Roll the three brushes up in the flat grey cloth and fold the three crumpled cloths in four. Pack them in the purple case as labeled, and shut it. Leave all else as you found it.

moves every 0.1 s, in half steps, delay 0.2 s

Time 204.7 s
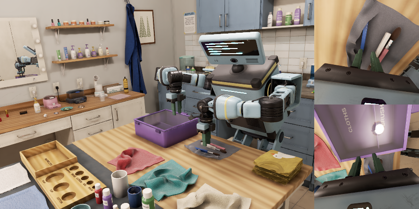C516 R525615592500600500577500564033e508568667 L558649551501600500565499576025e620588504

hold
hold
hold
hold
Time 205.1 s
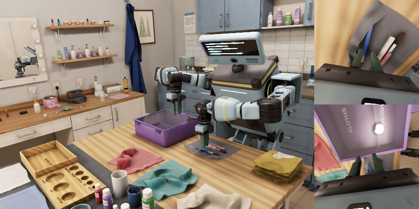C516 R525615592500600500577500564033e508568667 L557651551500600500564499577025e619589505

hold
L500504500
L500508500
L500510500
L500510500
L500510500
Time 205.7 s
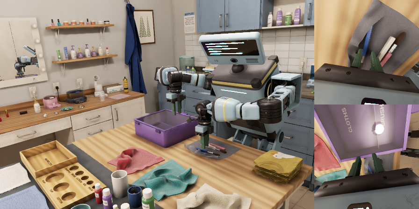C516 R525615592500600500577500564033e508568667 L557652551500600500564499577025e619590505

L500510500
L500510500
L500510500
L500510500e500498500
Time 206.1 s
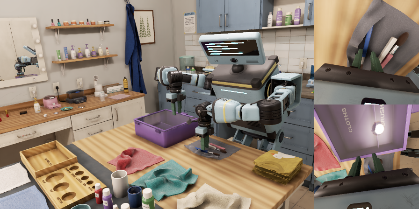C516 R525615592500600500577500564033e508568667 L557654551500600500564499577025e619591505

L500512500
L500508500
hold
hold
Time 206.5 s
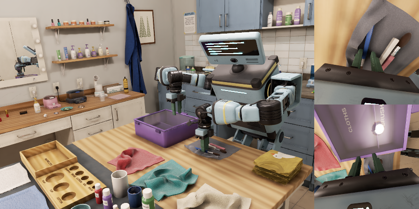C516 R525615592500600500577500564033e508568667 L557656551500600500564499577025e619591505

L500500500500500500496
hold
L500500500500500500496
L500500500500500500496
hold
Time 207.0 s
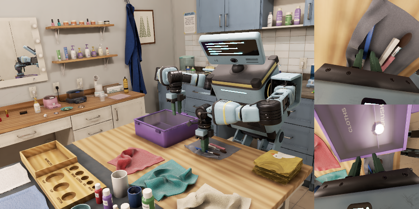C516 R525615592500600500577500564033e508568667 L557656551500600500564500577020e619591505

L500500500500500500496
hold
L500500500500500500497
hold
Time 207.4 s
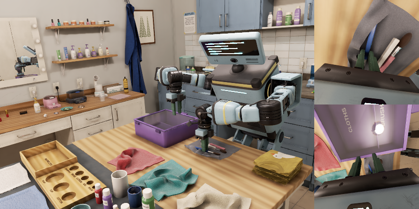C516 R525615592500600500577500564033e508568667 L557656551500600500564500577013e619591505

L500500500500500500497
L500500500500500500497
L500500500500500500497
L500500500500500500497
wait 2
L505500504
L509498507500502500497
L514496511
L516492512
L514488511499506502500
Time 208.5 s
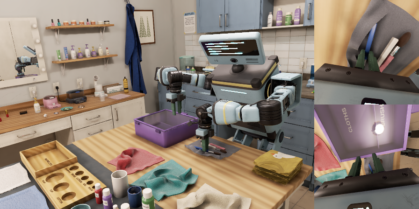C516 R525615592500600500577500564033e508568667 L559656552500600500565500576012e620591505

L513482510500510500500
L511480509500512500500
L509480507500512500500
L513484510500510500500
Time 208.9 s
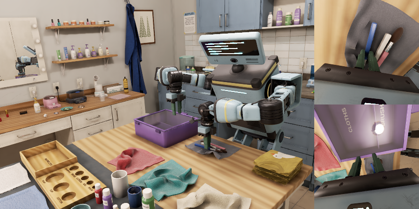C516 R525615592500600500577500564033e508568667 L561654554500600500568500574012e620590504

L516490512498510499500
L519494515498508499500
L521498516500508500500
L521498516500508500500
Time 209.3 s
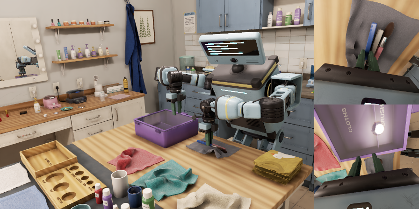C516 R525615592500600500577500564033e508568667 L564650556500600500573500568012e621588504

L519500515501508498500
L515500514501506498500
L511500511500504500500e501492498
hold
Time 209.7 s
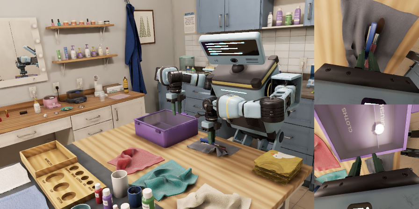C516 R525615592500600500577500564033e508568667 L568650559500600500577500563012e621588503

hold
hold
hold
hold
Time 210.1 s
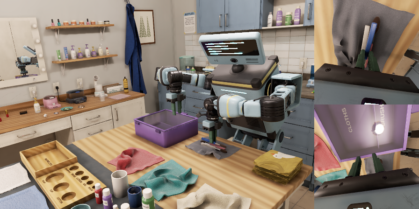C516 R525615592500600500577500564033e508568667 L570650561500600500578500562012e621587503

hold
L500502500
L500504500
L500506500
hold
L500504500
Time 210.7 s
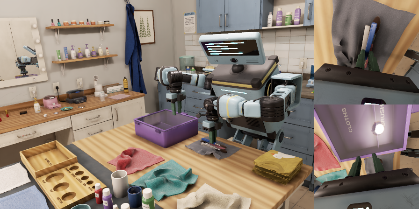C516 R525615592500600500577500564033e508568667 L570650561500600500578500562012e621588503

L500504500
L500506500
hold
L500504500
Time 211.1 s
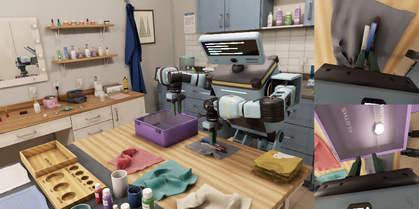C516 R525615592500600500577500564033e508568667 L570651561500600500578500562012e621588503

L500504500
L500506500
L500500500
hold
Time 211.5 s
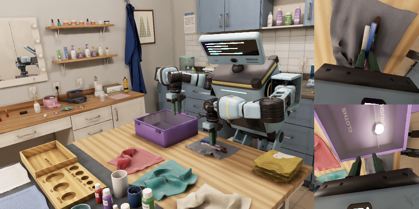C516 R525615592500600500577500564033e508568667 L570652561500600499578500562012e621589503

hold
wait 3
L500498500
L500498500500500500509
hold
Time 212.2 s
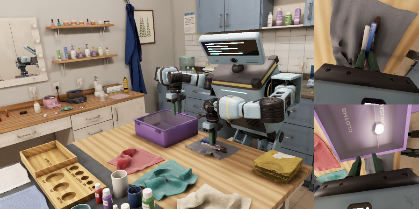C516 R525615592500600500577500564033e508568667 L570652561500600500578500562012e621589503

hold
hold
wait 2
R500500500500502500494 L500486500
R501500498500504500486 L500472497
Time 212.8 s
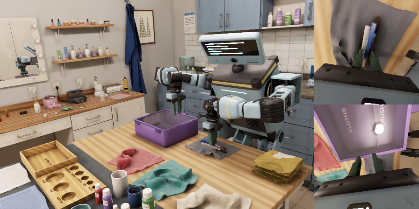C516 R525615592500600500577500564033e508568667 L570652561500600500578500562021e621589503

R510502487 L502462484
R519508472500502500496 L505458471502502501495
R527514458500502500500 L506462456
R532518449500502500496 L505468448500500500496
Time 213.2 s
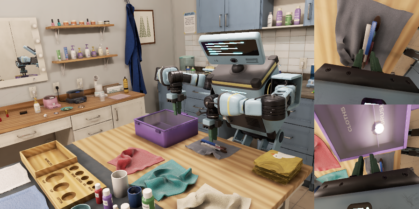C516 R527615590500600500578500563015e508568665 L570645559500600500579500562020e622586503

R533520447 L503472444
R535520449500500500497 L504472445500500500497
R536520447 L506470444
R533518447e516500444 L504470445
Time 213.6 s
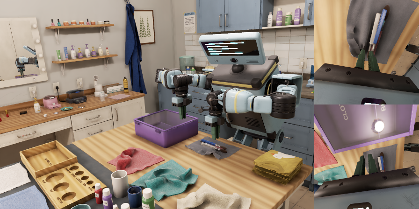C516 R533619579500600500579500562006e509569654 L571638547500600500579500562008e630583498

R527516458e515496454 L504476455
R519510469e509502472 L503484470
R509506485e505504484 L502492484
L501498496500500500503
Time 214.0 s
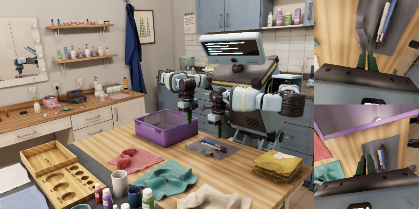C516 R540623569500600500579500562006e512569642 L572633537500600500579500562008e637580495

L500498500500500500503
hold
L500500500500500500497
hold
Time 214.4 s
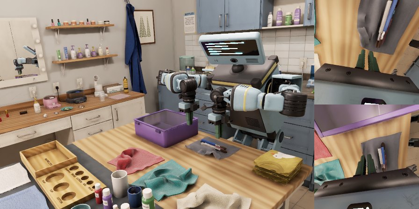C516 R541623568500600500579500562006e513569640 L572632536500600500579500562011e638580494

hold
hold
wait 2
R503514502500500500504 L499510504
R508530506499500502503 L501520511497500500504e497502500
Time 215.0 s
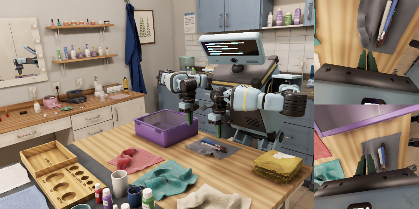C516 R541623568500600500579500562006e513569640 L572632536500600500579500562005e638580494

R513548510498500503497 L502534517496500502504e493506502
R515560509496500502491 L503540520498498503497
R517568511496500502500 L506546522498498503497
R516568512498500503500 L506548522498500503500
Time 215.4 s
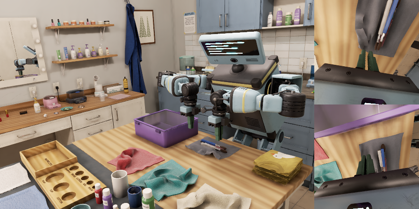C516 R543631569498600499579502562000e512572640 L573637538499600499579502562009e637581495

R516566512498500503500 L503550520498500503497
R514564508 L502550514
R508554503499500502500 L502546507
R502540501 L500536503
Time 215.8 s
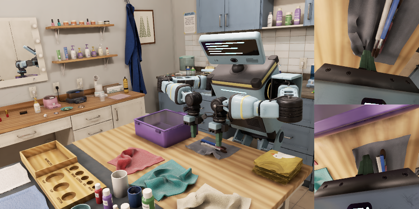C516 R546646572497600497579504562000e511579641 L573648542497600497578505562000e635586495

R500520500 L500520500
R500506500
hold
hold
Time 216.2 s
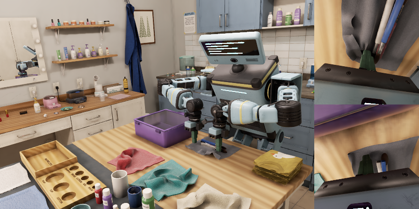C516 R547653572496600497578505562000e511584640 L574654543497600497578505562000e635591496

L500500500
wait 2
R498504499 L500506500
R498510499 L500510500
R498512499e500500500 L500512500
R498510499e500498500 L500510500
R498506499 L500506500
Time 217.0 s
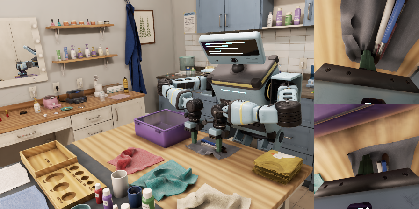C516 R546654572496600497578505562000e511585640 L574655543496600497578505562000e635591496

hold
hold
hold
R500502500 L500502500
R500504500 L500504500
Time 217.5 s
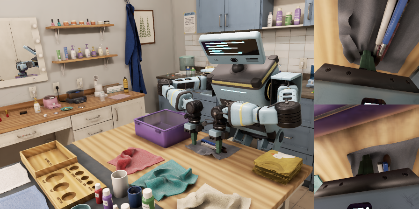C516 R546655572496600497578505562000e511584639 L574657543496600497578505562000e635592496

R500506500 L500506500
R500506500 L498506499
R500506500 L498506499
R500506500 L500506500
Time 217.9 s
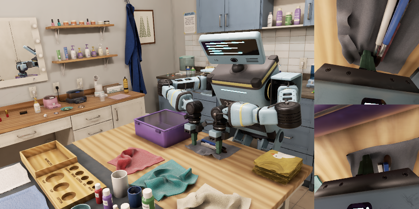C516 R546656572496600497578505562000e511585639 L574658543496600497578505562000e635592496

R500506500
hold
hold
L500504500
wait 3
L500506500
R498506499500500500510 L497506498500500500510
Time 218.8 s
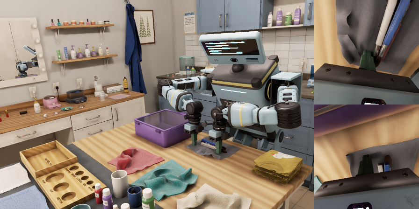C516 R546656572496600497578505562000e511585639 L574658543496600497578505562000e635592496

R495506496 L494506495
R492506494500500500518 L491506493500500500519
R491506493 L492506494
R491506493500500500510 L493506492500500500510
R489506491 L492506491
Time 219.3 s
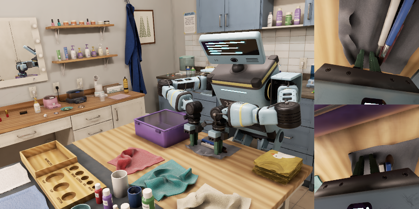C516 R545656571496600496578505562019e511585639 L572657542496600497578505562019e634592496

R491506493500500500509 L492506491500500500509
R491506493 L489504491
R492506494500498500510 L491506493500500500510
R489504491 L492504491
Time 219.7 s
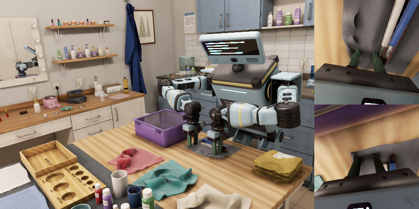C516 R543656569496600497579505562038e511585639 L571657541496600497578505562038e634592496

R491506493500500500509 L492504491500500500509
R491504493 L490504490
R491504493499500502510 L491504493497500500510
R489504491 L491504493
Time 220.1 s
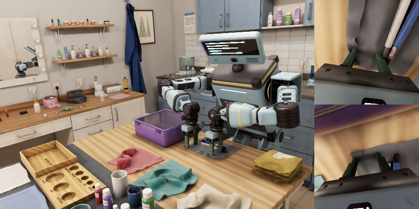C516 R542656568497600497578504562058e512586638 L569657539497600497578504562057e634593496

R491504493499500502509 L491504493499500502510
R489504491 L490504490
R491504493500500500510 L492506491500500500509
R489504491 L492506491
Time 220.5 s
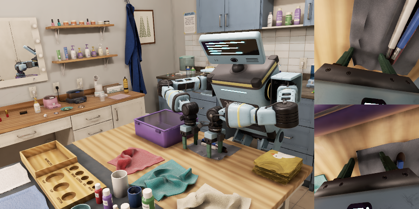C516 R540656566497600497578505562077e512586638 L567657538496600497578505562077e633592497

R491504493499500502509 L491504493500500500510
R489504491 L489504491499500502500
R492504494 L492504494
hold
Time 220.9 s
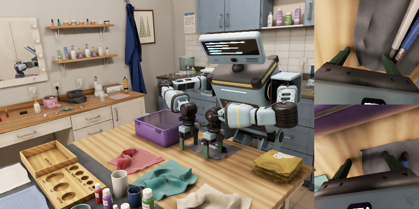C516 R538656565497600497579504562096e512586637 L565657536497600497578504562097e632593497

R497506498
L500506497
hold
hold
R498490499 L500490497
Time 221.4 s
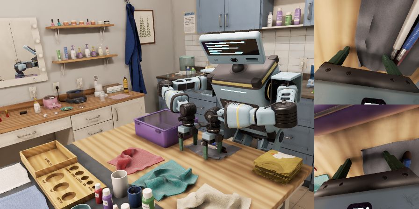C516 R537656564497600497578504562096e512586637 L564657536497600497578504562097e632593497

R500472500499500502486 L503472500499500502496
R513454510500500500500 L515456509500500500500
R530448523503500500473 L531450522502500497496
R544454531504500498500 L545456530504500495500
R553466536504500495485 L553468533504500495496
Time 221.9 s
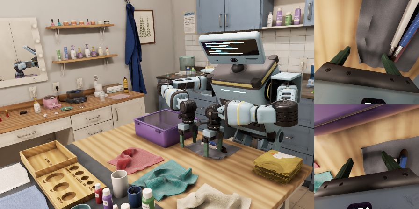C516 R538651565497600497578504562082e512583638 L566652536497600497578504562093e633590497

R558482542 L557484534
R560494544500500500489 L558494532501500498496
R561500545 L560500531e523494490
R561502545501500498489e501492498 L560504531500500500496
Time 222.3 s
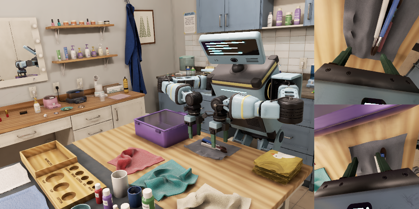C516 R549643573499600499579501562053e511580640 L576644543499600499578501562085e637587495

R560506546 L560508531
R555512543 L555514530500500500496
R545534537 L544534529
R531552529 L529550525501500498496
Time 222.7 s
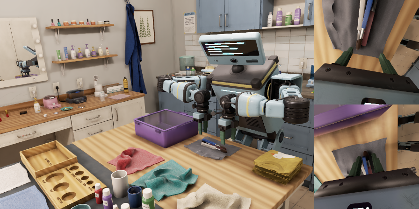C516 R562643582499600499579501562031e511578640 L589645550499600499578501562077e641587493

R516552515 L515550514
R506540505 L505540504500500500496
R502524501 L502524501
L502508501500500500496
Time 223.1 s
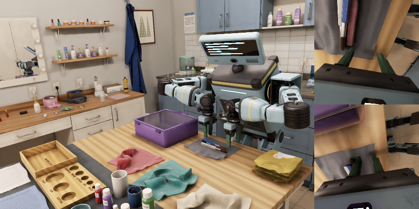C516 R569652589499600499579501562031e512584638 L596654555500600500578501562069e642593493

L499500502
L498500499500500500496
hold
L500500500500500500496
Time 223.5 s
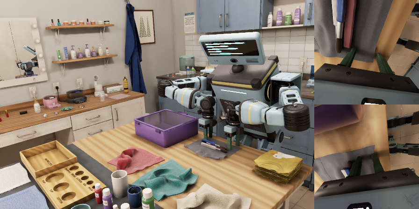C516 R570655589500600500579501562031e512586638 L596657555499600499578501562061e642595493

hold
L500500500500500500496
L500500500
L500500500500500500496
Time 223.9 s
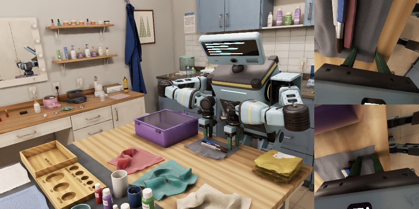C516 R569655589500600500579501562031e512586638 L596657555499600499578501562053e642595493

hold
L500500500500500500496
hold
L500500500500500500496
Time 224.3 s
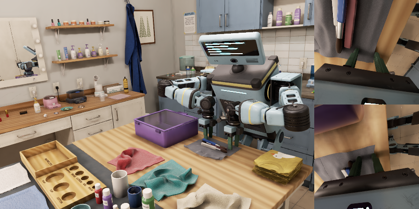C516 R569655589500600500579501562031e512586638 L596657555499600499578501562045e642595493

hold
L500500500500500500496
hold
hold
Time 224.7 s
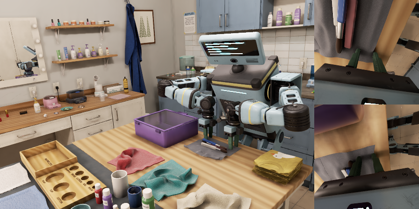C516 R569655589500600500579501562031e512586638 L596657555499600499578501562037e642595493

R500502500
R500504500 L500504500
R500506500 L500506500
R500506500 L500506500500500500497
R500506500 L500504500
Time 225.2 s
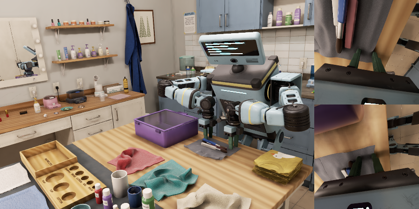C516 R569656589500600500579501562031e512586638 L596657555499600499578501562033e642595493

R500506500 L500506500
hold
R498506499500500500493 L498506499500500500493
hold
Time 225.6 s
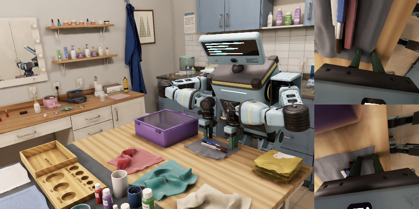C516 R570656589500600499578501562031e512587638 L596657555499600499578501562030e642595493

L498504499
hold
R500504500500500503493 L498506499500500500494
hold
